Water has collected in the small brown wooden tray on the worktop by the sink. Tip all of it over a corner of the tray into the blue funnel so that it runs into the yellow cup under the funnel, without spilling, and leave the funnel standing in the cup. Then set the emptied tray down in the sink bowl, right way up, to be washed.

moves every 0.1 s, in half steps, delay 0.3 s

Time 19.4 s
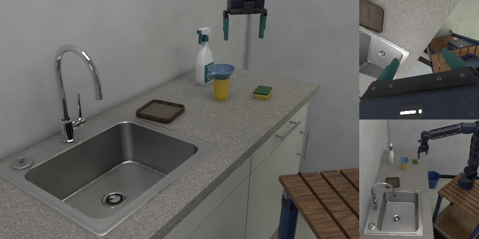C526 R552574558500600500599500515110e654489490

hold
R494504502500498500500
R485510503500496500495
R466522506500490500500
R443534511500482500486
R419548515500474500500
R402558519500470500482
R393564520500468500500
R390568522500466500481
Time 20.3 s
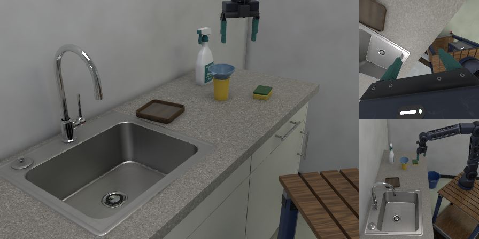C526 R546577559500600500598500521091e649490493

R392568521500466500500
R392568521501466502485
R391568519501466502500
R389568520501466502492
R392570521500466500500
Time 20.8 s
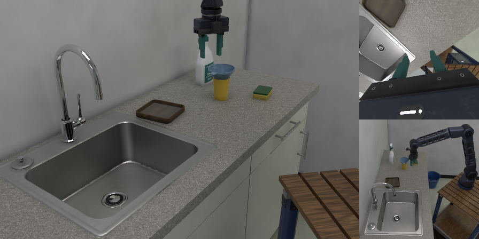C526 R523592564501600500589499545054e628498506

R392570521500466500500
R394574522498466501500
R396576520499466503500
R401582520501466502500
R404584518501466502500
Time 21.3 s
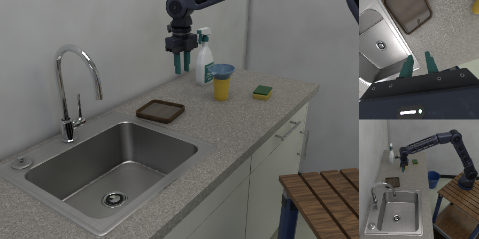C526 R497607568501600500574499568031e606513518

R414586516501470502500
R432582513501476502500
R453570509501484502500
R474552505
R489530502
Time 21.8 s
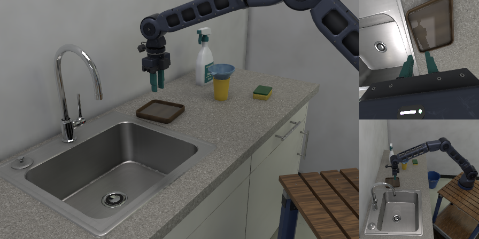C526 R475626573500600500553500585031e586533528

hold
R500502500500500500500
hold
hold
R500506500
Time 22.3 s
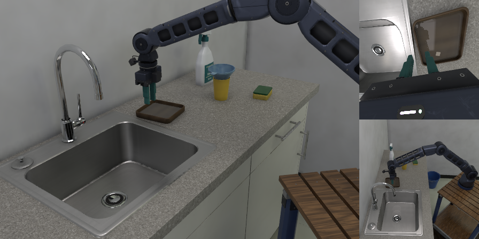C526 R468637574500600500547500588031e580541531

R500516500
R502534499
R502548499
R502560499
R502562499
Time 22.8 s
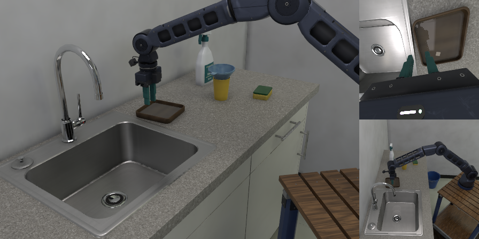C526 R468638574500600500547500588031e580542531

R500554500
R500542500
R500530500
R500522500
R500512500
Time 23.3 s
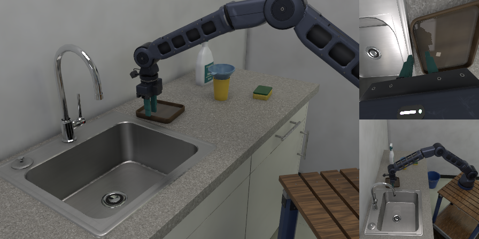C526 R469651574500600500547500588031e577546532

hold
hold
R500498500500500500469
hold
hold
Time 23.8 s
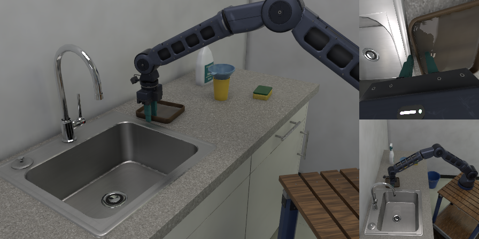C526 R469656574500600500547500588031e576548533

hold
hold
R500500500
hold
hold
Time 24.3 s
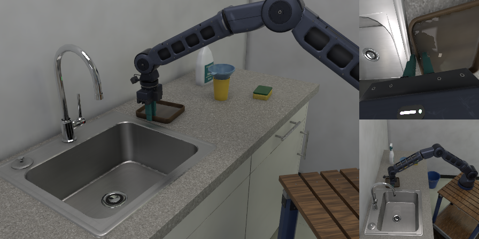C526 R469655574500600500547500588008e576547533

hold
hold
hold
hold
hold
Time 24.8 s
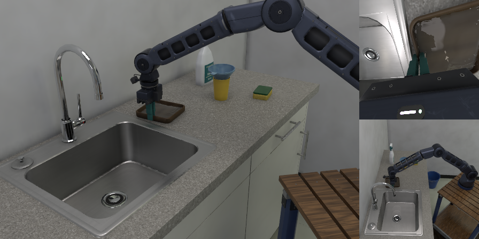C526 R469655574500600500547500588006e576547533

hold
hold
hold
hold
hold
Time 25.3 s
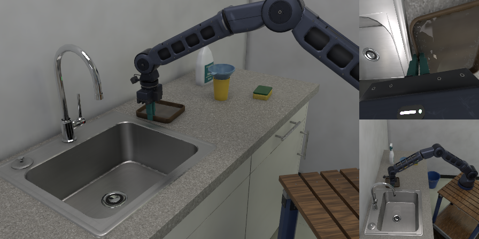C526 R469655574500600500547500588006e576547533

hold
R500496500
R503490501
R505480504
R509468506
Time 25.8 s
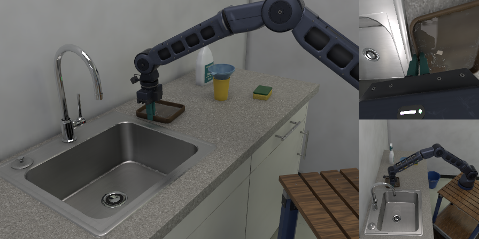C526 R469655574500600500547500588006e576547533

R510458508
R514446510
R516436513
R520428516
R524428518
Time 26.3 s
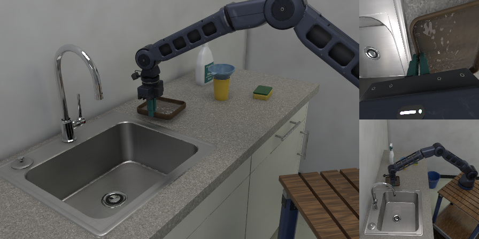C526 R470651575500600500547500588005e578545533

R528428520
R531432522
R535436525
R539438530
R543442532
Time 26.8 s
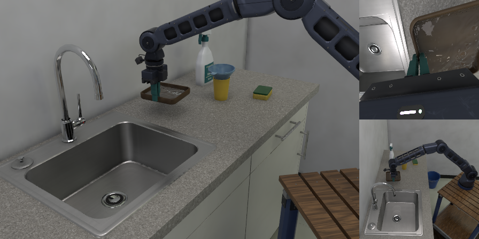C526 R475636578500600500547500588005e585538532

R547448536
R551456538
R555460540
R555466540
R557472544501500502500
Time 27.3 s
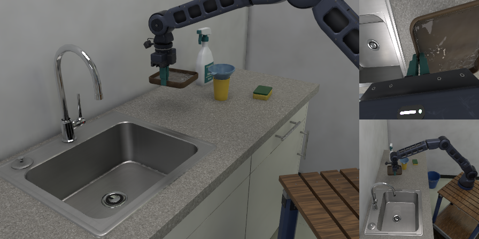C526 R484622585500600500547501588005e593530533

R557480544501500504500
R561484546499500506500
R560486544499500506500
R556492542499500506500
R550494536
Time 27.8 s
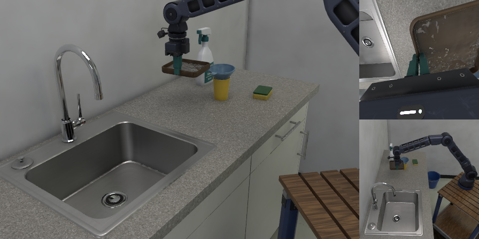C526 R496615595498600499547501588005e603523535

R540500531
R533500524501500502500
R523498516
R515498512
hold
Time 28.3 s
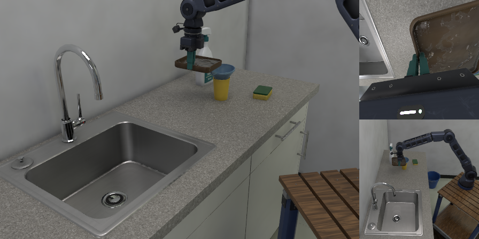C526 R509614604494600498547505588005e612519538

R504500502
hold
hold
hold
hold
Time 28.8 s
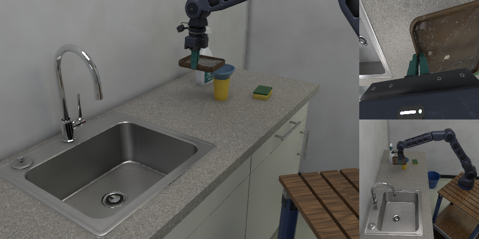C526 R512614606493600498546505588005e614518539

hold
hold
hold
hold
R500496500500500500500
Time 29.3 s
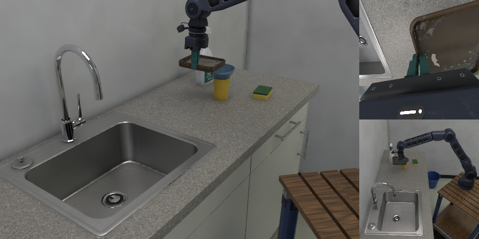C526 R512614606493600498547505588005e614518539

R500494500501500502500
R501492502499500503500
R500492500499500506500
R500492500499500506500
R500490500499500506500
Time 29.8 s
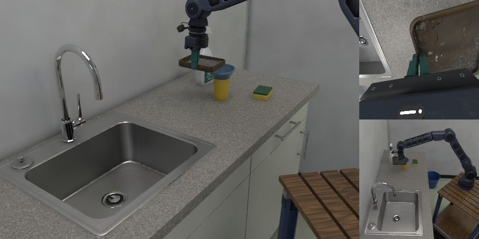C526 R512614606493600498546505588006e614518539

R498490501501500504500
R499492503501500504500
R500494500501500504500
R503494501499500503500
R502494499499500503500
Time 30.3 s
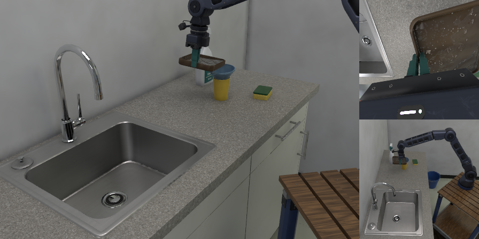C526 R512612606488599496546509588005e616517539

R500494500
R500494500501500502500
hold
R501496502501500502500
R500496500
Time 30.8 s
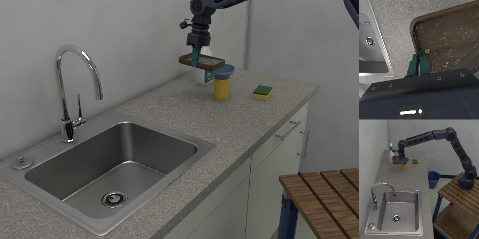C526 R512612606485599495546511588005e618516540

hold
R500496500501500502500
R500496500499500503500
hold
R502496499
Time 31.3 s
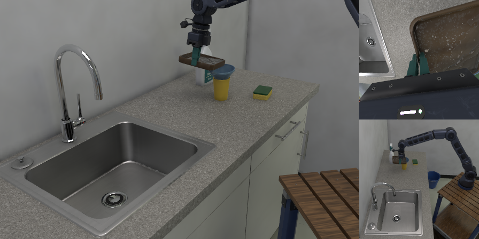C526 R512611606484599495546512588005e619516540

hold
hold
hold
hold
hold
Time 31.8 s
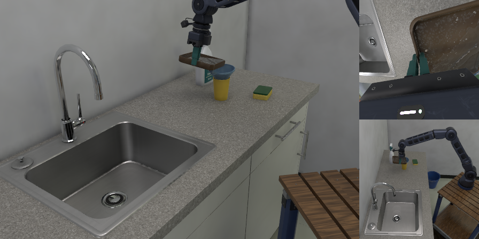C526 R512611606482598495545513588005e619516540

R500496500501500502500
hold
hold
R501496502500500500500
hold
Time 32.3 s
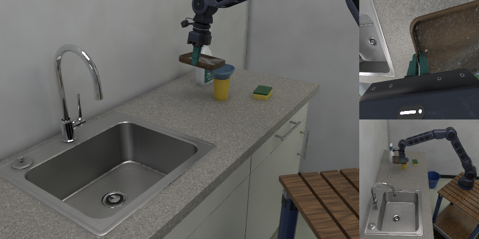C526 R512611606482598495545513588006e620516540

R501496502499500503500
hold
R503496501
hold
R500494500501500502500
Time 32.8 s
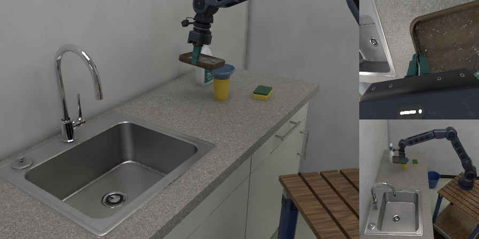C526 R512610606481598494545514588005e620515540

hold
R500494500501500502500
R500496500501500502500
R502496499499500503500
R502496499
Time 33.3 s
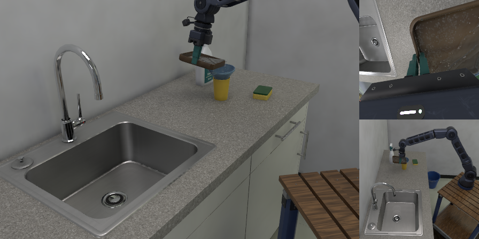C526 R512610607479598494545515588005e621515540

hold
R500494500501500502500
hold
R501494502499500503500
R503496501499500503500
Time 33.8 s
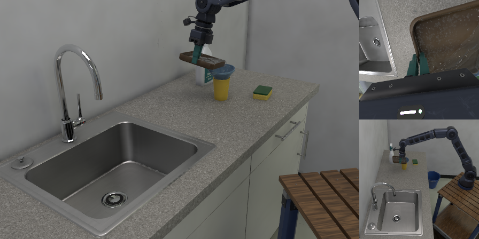C526 R512609606477597493545517588005e622515540

R503494501499500503500
R502494499499500503500
R501494502499500503500
R503494501501500504500
R503492501501500504500
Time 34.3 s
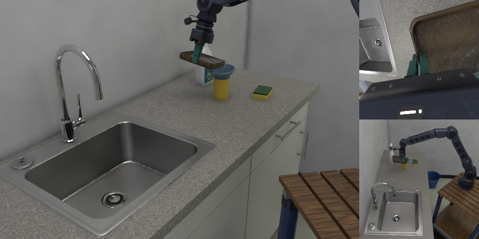C526 R512608606475596492544519588005e624514540

R503492501501500504500
R501492502499500506500
R501492502499500506500
R503492501499500506500
R503490501499500506500
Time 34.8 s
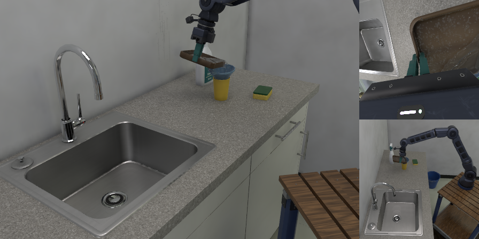C526 R513607607471595491544521588005e625513541

R503490501498500508500
R504490502498500508500
R506490501498500508500
R504488499497500509500
R506486501498500511500
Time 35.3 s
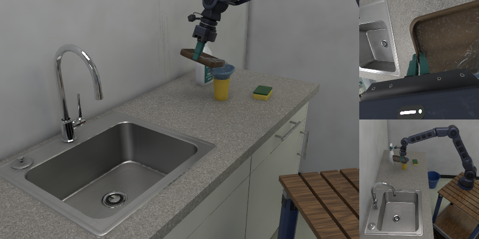C526 R513605607466594490542525587005e628512541

R508486504497500514500
R507484503497500514500
R509484503497500514500
R508482502495500515500
R512480504495500518500e530492502
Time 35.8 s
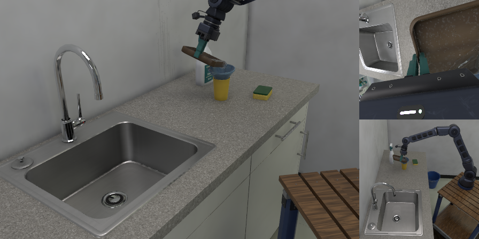C526 R514603607458590487540531586005e633511542

R515482505493500519500
R515480505494500520500
R516478506494500523500
R520476506493500526500
R523474506492500527500
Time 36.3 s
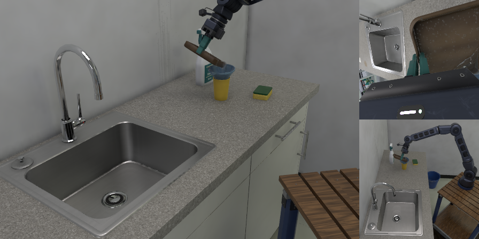C526 R516599608447583483535539585005e640509543

R526472507491500530500
R530472509490500533500
R534470511489500534500
R537468512490500535500
R538468511490500535500
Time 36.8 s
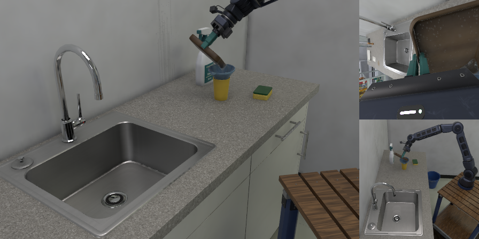C526 R521594609431569479526551582005e651509547

R542470513488500537500
R542472513488500537500
R543474515488500537500
R542478513490500535500
R542482513490500533500
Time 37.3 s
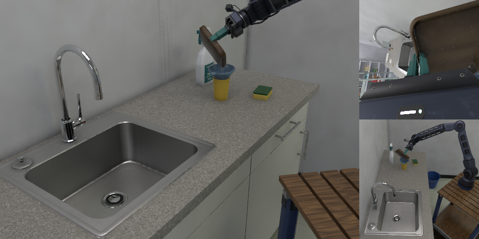C526 R529587612415546474510563577005e667511553

R538486511491500530500
R531488511493500526500
R524492508494500520500
R518494505495500515500
R513496501497500509500
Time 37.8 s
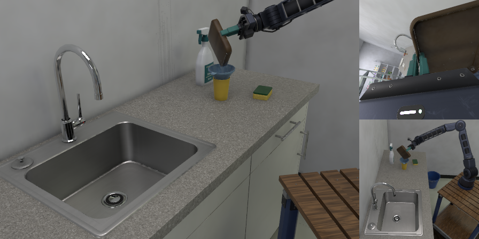C526 R539583615406519471492569572005e682517561

R507498503499500506500
hold
hold
hold
hold
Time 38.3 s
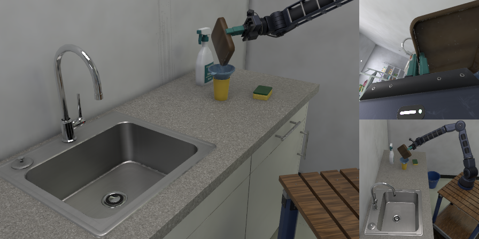C526 R543581616405508471484571569005e688521565

hold
hold
hold
hold
hold
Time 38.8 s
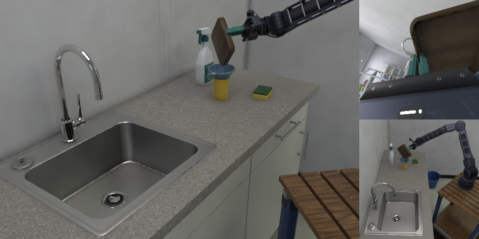C526 R543582616405507471484571569005e688521565

R496492493503498501500
R490484485504496499500
R479474471508494497500
R465466458512490492500
R448466436517486489500
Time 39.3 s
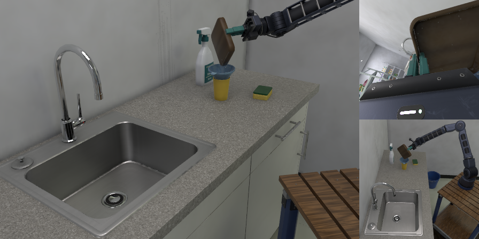C526 R543581616405507470484570569005e688521565

R433474417523482487500
R425492404526480485500
R421508399528478484500
R425522396530476483500
R428532399530476483500
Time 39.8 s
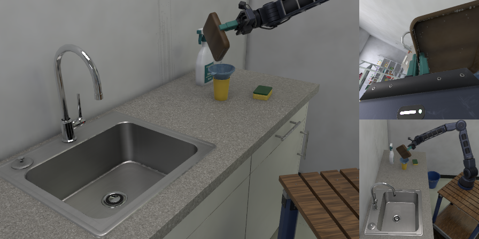C526 R534575604408517463482564575005e680515559

R432540401531476482500
R433546403530476480500
R437552405532474479500
R442554409533474481500
R447556413533474481500
